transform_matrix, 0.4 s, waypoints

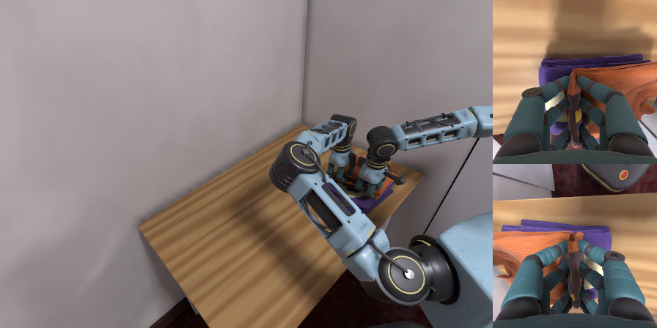R 434 62 86, 13 -10 -99, -54 83 -16, 5, tips 18 -13 131, 19 9 132, -19 8 132, -19 -13 132. L 521 119 86, 5 -15 -99, 55 -82 16, 6, tips 18 10 131, 19 -12 132, -19 -12 131, -19 11 131. Base. Camera -140 492 737, 78 -4 -63, -12 -99 -9
right matrix: -0.831 -0.542 0.126 0.434 -0.555 0.826 -0.103 0.062 -0.048 -0.156 -0.987 0.086; gripper: 0.005; thumb: 0.018 -0.013 0.131; index: 0.019 0.009 0.132; middle: -0.019 0.008 0.132; ring: -0.019 -0.013 0.132
left matrix: 0.837 0.546 0.048 0.521 0.546 -0.823 -0.155 0.119 -0.045 0.156 -0.987 0.086; gripper: 0.006; thumb: 0.018 0.010 0.131; index: 0.019 -0.012 0.132; middle: -0.019 -0.012 0.131; ring: -0.019 0.011 0.131
base: 0.000 0.000 0.000

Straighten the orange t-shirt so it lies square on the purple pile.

right matrix: -0.829 -0.548 0.115 0.432 -0.558 0.825 -0.094 0.064 -0.044 -0.142 -0.989 0.090; gripper: 0.000; thumb: 0.018 0.005 0.123; index: 0.019 -0.016 0.118; middle: -0.019 -0.015 0.119; ring: -0.019 0.011 0.120
left matrix: 0.836 0.547 0.040 0.519 0.546 -0.825 -0.143 0.121 -0.045 0.142 -0.989 0.090; gripper: 0.000; thumb: 0.018 -0.006 0.124; index: 0.019 0.012 0.119; middle: -0.019 0.012 0.118; ring: -0.019 -0.011 0.119
base: -0.001 0.000 0.000
